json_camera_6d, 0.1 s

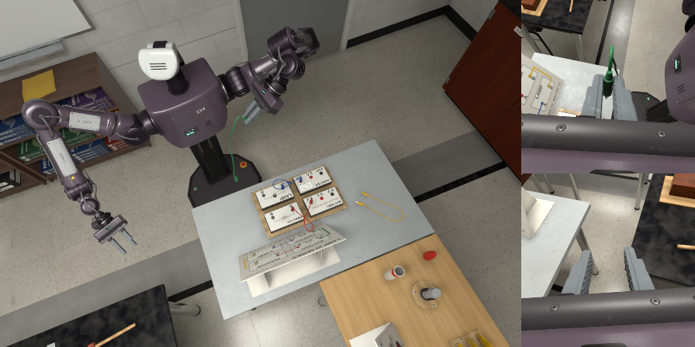R -508 284 1187, 59 78 22, -74 63 -24, 36. L -42 -176 990, -62 63 47, -48 -78 41, 11. Base. Camera 1437, -8 -43 -90
{"right": {"position": [-0.508, 0.284, 1.187], "rotation": [0.321, 0.023, -0.947, -0.742, 0.628, -0.236], "gripper": 0.036}, "left": {"position": [-0.042, -0.176, 0.990], "rotation": [-0.621, -0.033, -0.783, -0.476, -0.778, 0.410], "gripper": 0.011}, "base": [0.000, 0.000, 0.000]}

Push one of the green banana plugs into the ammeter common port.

{"right": {"position": [-0.511, 0.285, 1.187], "rotation": [0.320, 0.023, -0.947, -0.741, 0.629, -0.235], "gripper": 0.036}, "left": {"position": [-0.045, -0.176, 0.990], "rotation": [-0.624, -0.030, -0.781, -0.476, -0.778, 0.410], "gripper": 0.000}, "base": [0.001, 0.020, 0.020]}
